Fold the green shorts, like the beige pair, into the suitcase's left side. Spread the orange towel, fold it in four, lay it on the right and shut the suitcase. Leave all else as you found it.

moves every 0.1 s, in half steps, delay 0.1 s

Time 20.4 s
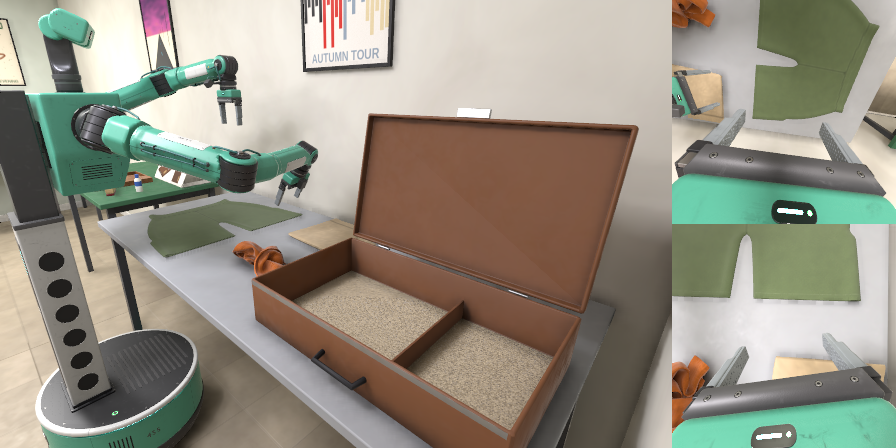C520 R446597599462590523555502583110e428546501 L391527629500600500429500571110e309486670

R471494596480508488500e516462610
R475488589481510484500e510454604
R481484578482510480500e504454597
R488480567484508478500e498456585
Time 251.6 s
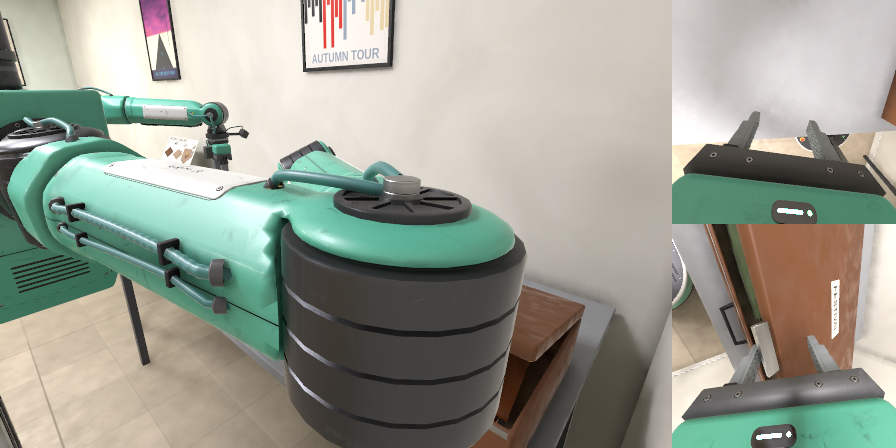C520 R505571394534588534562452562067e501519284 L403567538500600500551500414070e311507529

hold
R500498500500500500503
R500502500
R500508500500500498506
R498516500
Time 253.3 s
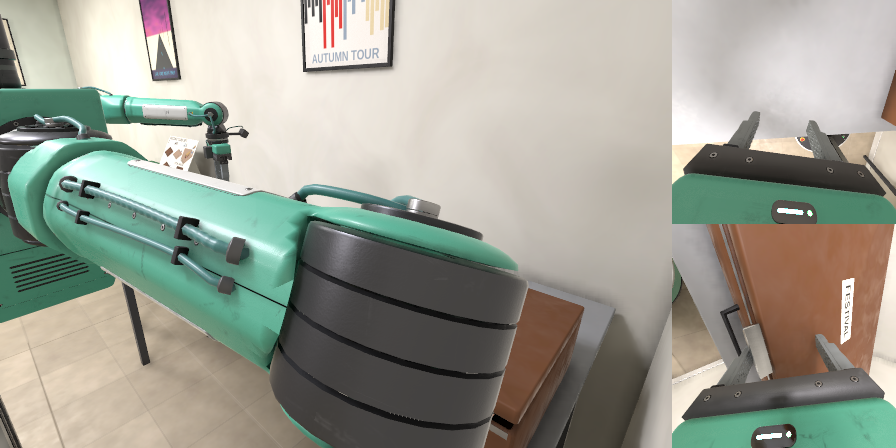C520 R504593393538584538560446560095e502521284 L403567538501600500551500414070e311507529

R503516505503500497500
R503514505
R505512505
R503514503502500498500
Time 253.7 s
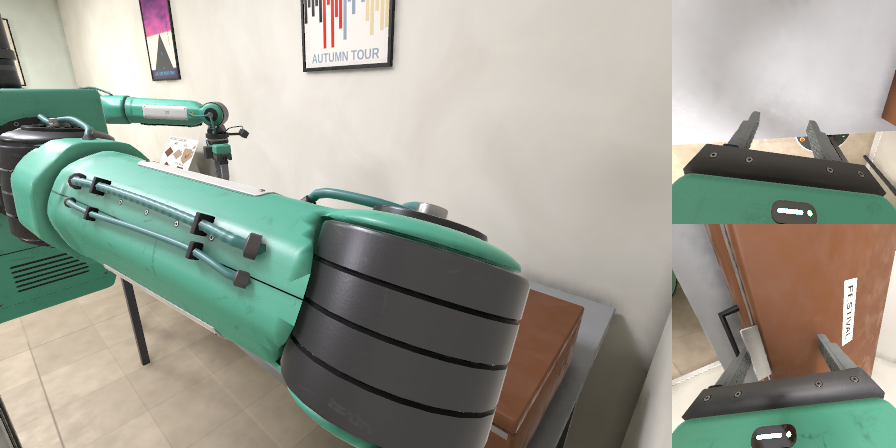C520 R504597393539583539559445559094e503522286 L403567538500600500551500414070e311507529

R500512500
R498510498
R497508497
R498506498
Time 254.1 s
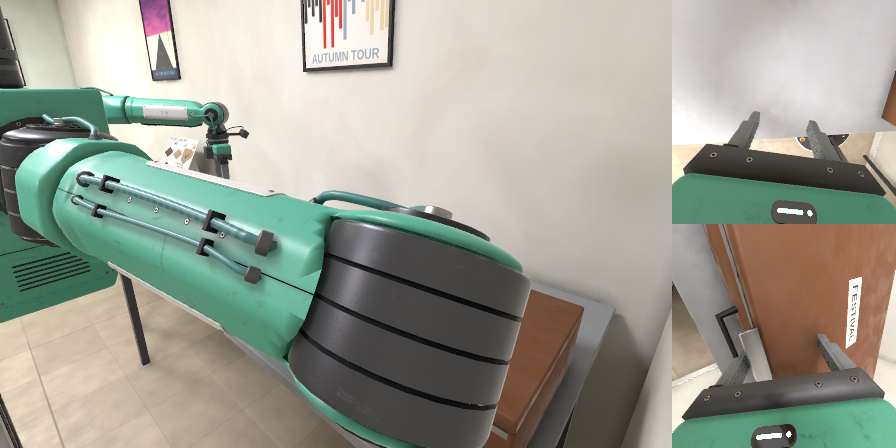C520 R505600394539583540559444559094e504523287 L403567538500600500551500414070e311507529

R498504500
R498502500
hold
hold
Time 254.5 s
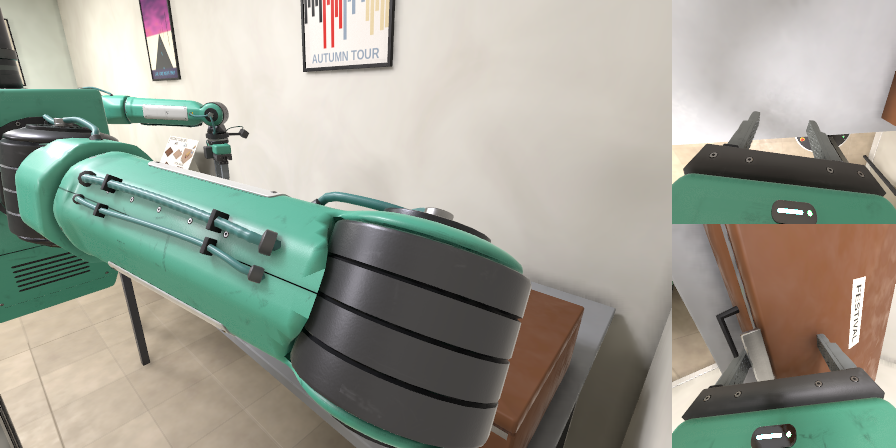C520 R504601394539583540559444559094e504523287 L403567538500600500551500414070e311507529

R498500498
R498504498
R500506500
R500504500
R498506500
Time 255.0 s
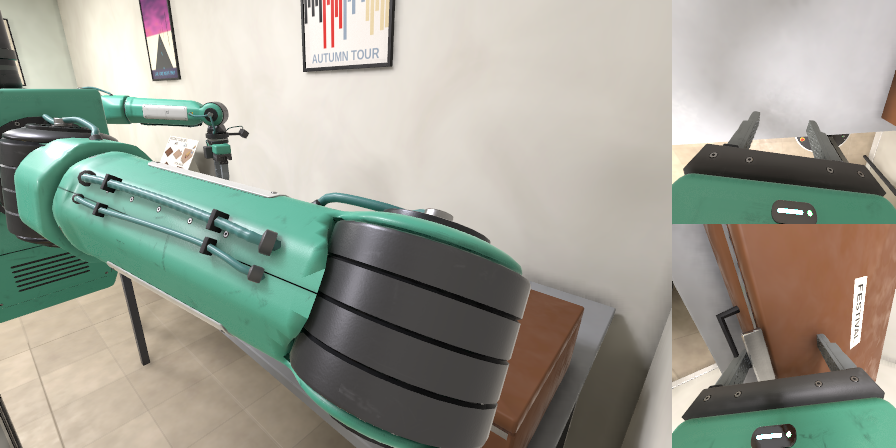C520 R505602393540583540558444558094e504523288 L403567538501600500551500414070e311507529

R498508500
hold
hold
R495494495492500507500
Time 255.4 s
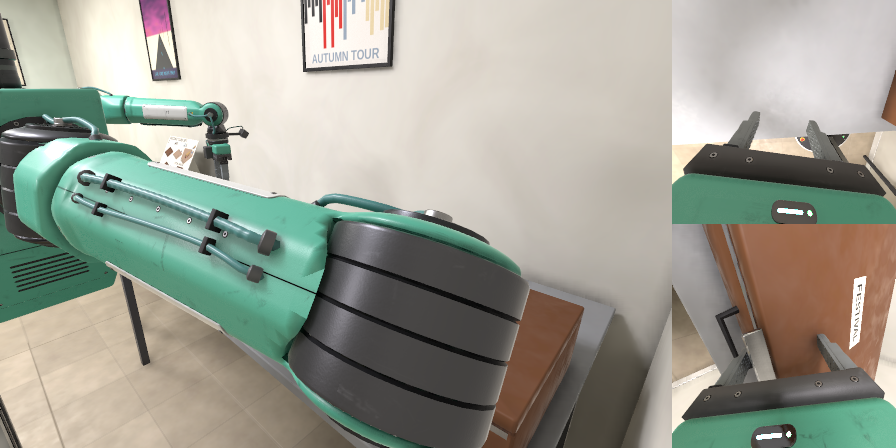C520 R505602393541582541558443558095e504524288 L403567538501600500551500414070e311507529

R491480492489500512500
R490466490485500513500
R488460487485500515500
R488456489484500517500
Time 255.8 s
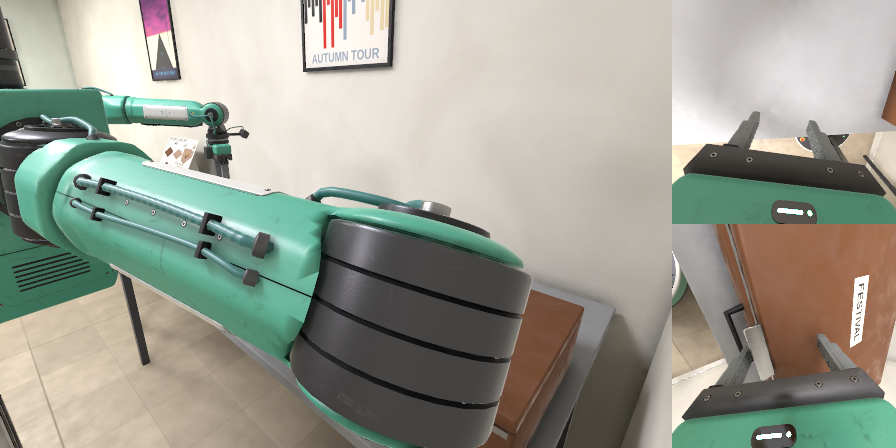C520 R503596392532589532563454563094e503522287 L403567538500600500551500414070e311507529

R490456492482500517500
R493450494485500515500
R497444497487500514500
R497438497487500512500
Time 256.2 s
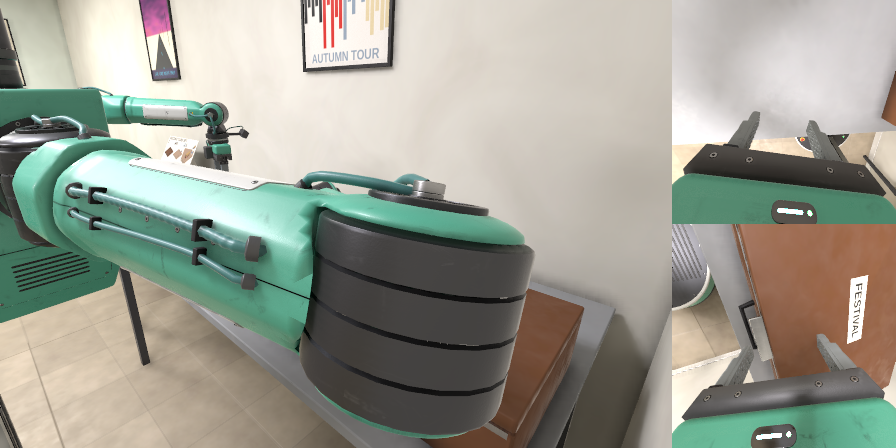C520 R502586391522595522567469567094e504520288 L404567538500600500551500414070e311507529

R498434498487500512500e512478519 Le504502501
R498436500487500512500
R500440500487500512500
R502446502490500510500
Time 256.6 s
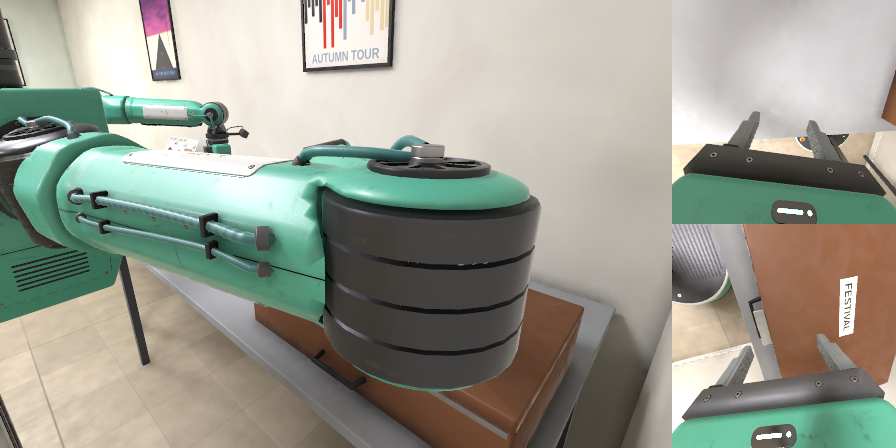C520 R501574390514598514569480569094e506516290 L403567538500600500551500414070e311507529

R505450505494500507500
R507454508495500505500
R508456510495500505500
R510460512495500505500
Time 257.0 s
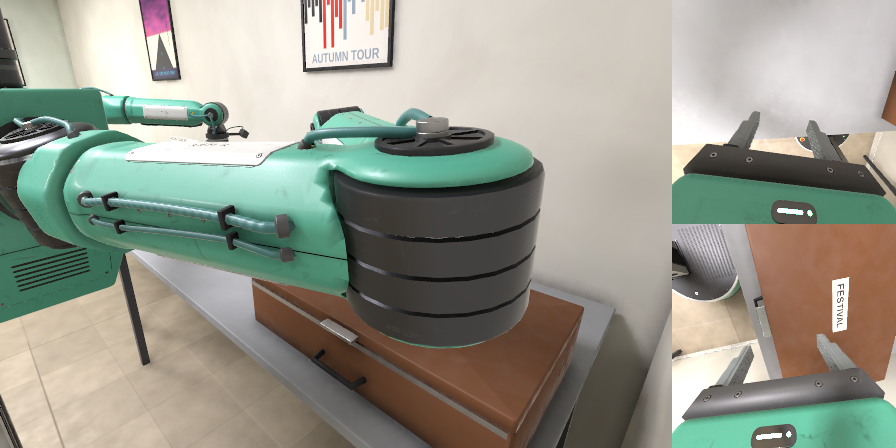C520 R503563392509599509570487570094e508513294 L403567538500600500551500414070e311507529

R512464511495502503500
R509478506
R502492502498500502500
hold
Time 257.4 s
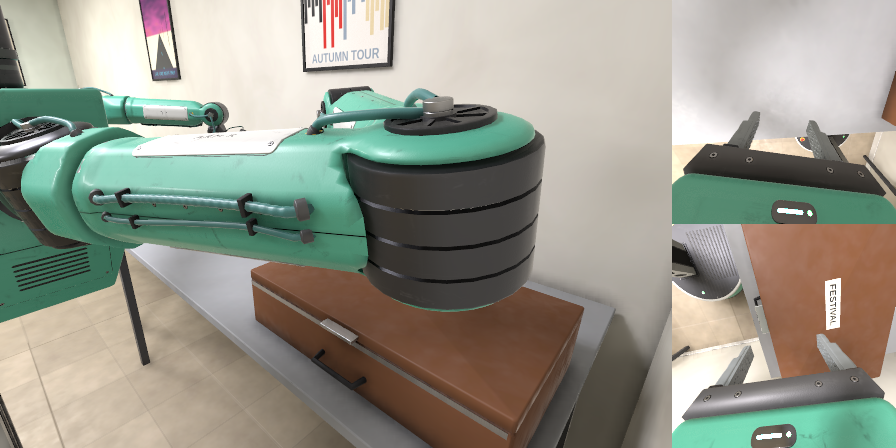C520 R505558394506600506571491570094e510511298 L404567538500600500551500414070e311507529

hold
R498500498
hold
hold
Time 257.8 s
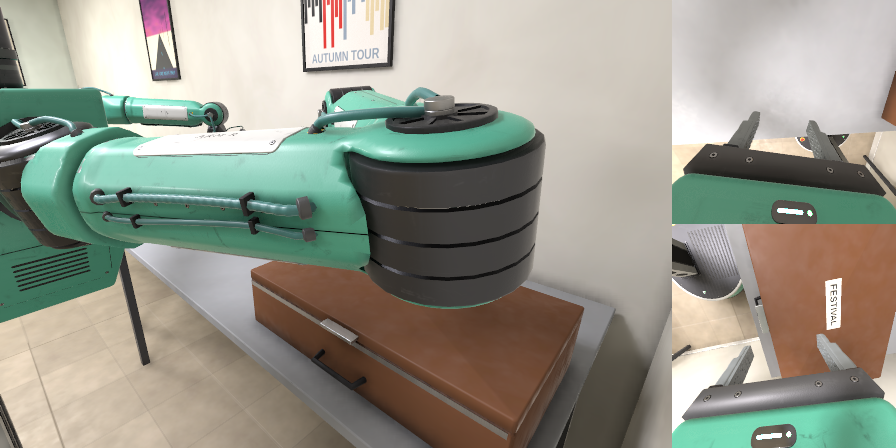C520 R505558394506600506571492570094e510511299 L403567538500600500551500414070e311507529

hold
hold
hold
hold
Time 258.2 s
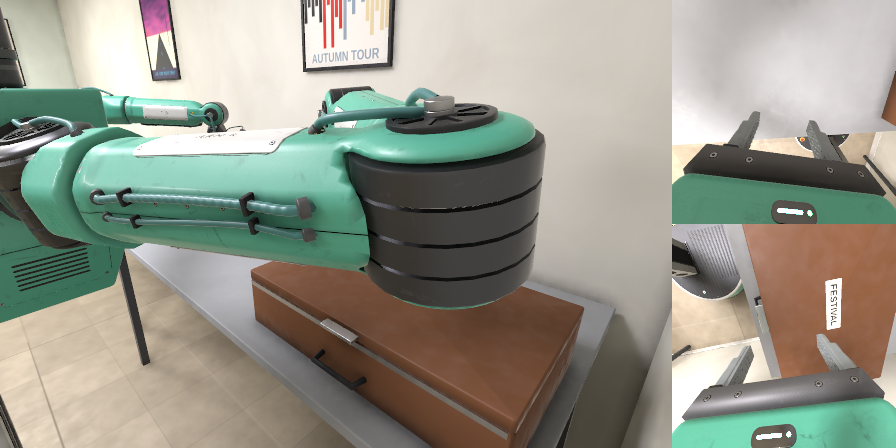C520 R505558394506600506571492570094e510511299 L403567538500600500551500414070e311507529

done
